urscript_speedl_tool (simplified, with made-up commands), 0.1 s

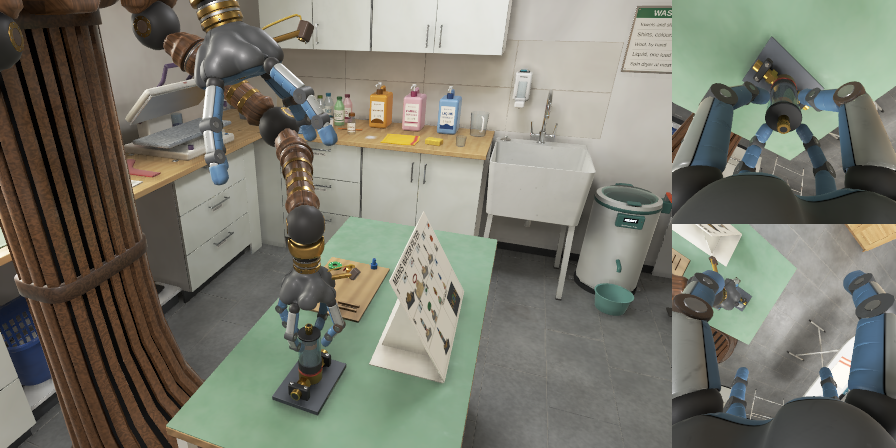R -102 200 679, 31 94 -15, -50 3 -87, 195, tips 0 -110 179, 109 0 179, 0 109 179, -109 0 179. L -64 695 860, 0 100 1, 89 0 -47, 62, tips 0 41 178, 41 0 179, 0 -41 179, -42 0 178. Base. Camera 847, 0 43 90, 100 0 0

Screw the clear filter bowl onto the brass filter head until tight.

right: speedl(in_tool([0.000, 0.000, 0.000, 0.00, 0.00, 0.00]), a=5)
right: rq_move(0)
right: set_thumb([0.000, 0.000, 0.000])
right: set_index([0.000, 0.000, 0.000])
right: set_middle([0.000, 0.000, 0.000])
right: set_ring([0.000, 0.000, 0.000])
left: speedl(in_tool([0.003, -0.003, -0.003, 0.02, -0.01, -1.87]), a=5)
left: rq_move(173)
left: set_thumb([0.000, 0.000, 0.000])
left: set_index([0.000, 0.000, 0.000])
left: set_middle([0.000, 0.000, 0.000])
left: set_ring([0.000, 0.000, 0.000])
set_base([0.000, 0.000, 0.00])
